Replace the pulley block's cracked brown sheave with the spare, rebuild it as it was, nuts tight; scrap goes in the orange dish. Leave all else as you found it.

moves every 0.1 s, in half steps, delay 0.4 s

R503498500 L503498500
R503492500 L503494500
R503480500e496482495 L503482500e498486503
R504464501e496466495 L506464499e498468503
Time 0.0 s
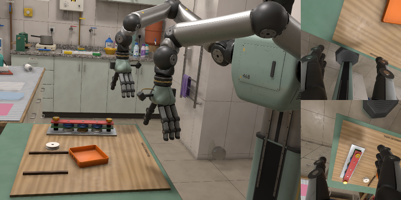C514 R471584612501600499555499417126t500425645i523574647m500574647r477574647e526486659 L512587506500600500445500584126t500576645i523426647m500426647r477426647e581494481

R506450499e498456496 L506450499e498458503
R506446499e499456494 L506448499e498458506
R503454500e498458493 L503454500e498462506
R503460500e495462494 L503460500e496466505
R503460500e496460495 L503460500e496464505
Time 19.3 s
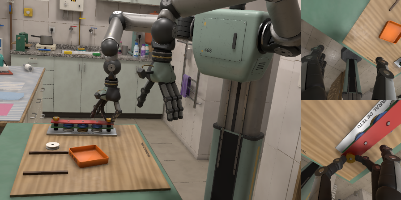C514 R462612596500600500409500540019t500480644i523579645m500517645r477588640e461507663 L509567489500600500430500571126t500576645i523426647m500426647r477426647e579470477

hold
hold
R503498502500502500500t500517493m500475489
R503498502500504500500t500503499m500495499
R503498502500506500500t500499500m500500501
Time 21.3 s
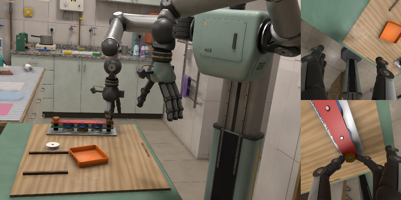C514 R463612597500600500523500597029t500476644i523590639m500522646r477595636e462508663 L509567489500600500430500571126t500576645i523426647m500426647r477426647e579470477

R504498501500616500500i500501500
R503498500500616500500
R503498500500616500500
R503498500500616500500e496498492
R501498498500616500500
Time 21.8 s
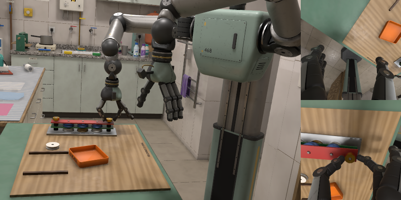C514 R463612597500600500597500524029t500475645i523594636m500523646r477598633e462509663 L509567489500600500430500571126t500576645i523426647m500426647r477426647e579470477

R501498498500616500500i500502498r500501499
R503498500500616500500t500499500i500505496r500503497
R503498500500616500500i500506495m500501501r500504497
R501496498499616502500i500506495e496496495
R502498501502616501500
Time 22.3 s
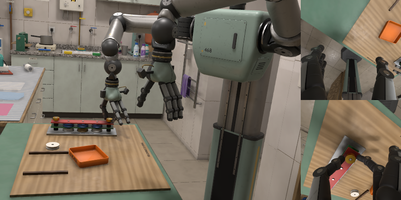C514 R463612596500600500567500426029t500476644i523595636m500523646r477598634e461509663 L509566489500600500430500571126t500576645i523426647m500426647r477426647e579470477

R502498501500616500500r500503497
R502498501500616500500
R502498501499616502500i500501499
R504498501499606502500
R504498501500568500500
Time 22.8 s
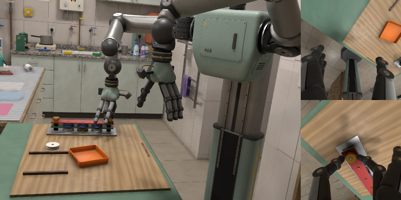C514 R462612596500600500465500406031t500475644i523601630m500524647r477601631e461509663 L509567489500600500430500571126t500576645i523426647m500426647r477426647e579470477

R503496500500526500500
R503498500
hold
hold
hold
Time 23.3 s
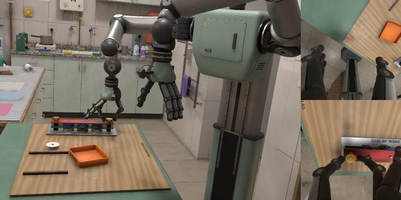C514 R462612597500600500404500473031t500475644i523602629m500524647r477602629e462511664 L509566489500600500430500571126t500576645i523426647m500426647r477426647e579470477

R502498501
R500498503
hold
hold
hold
R504498498500496500500t500503501m500496500
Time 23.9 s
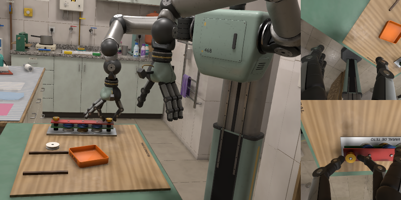C514 R462612597500600500403500474031t500475644i523602629m500524647r477603629e462511664 L509567489500600500430500571126t500576645i523426647m500426647r477426647e579470477

R504498498500486500500t500504501m500494500
R504498498500446500500e496496489
R506498499500404500500t500505500m500494500
R506498499500384500500t500503499m500495498
R504498501502382501500t500506498i500497503m500489496r500496504e496498492
R503498500500382500500t500509496i500494505m500483493r500494505
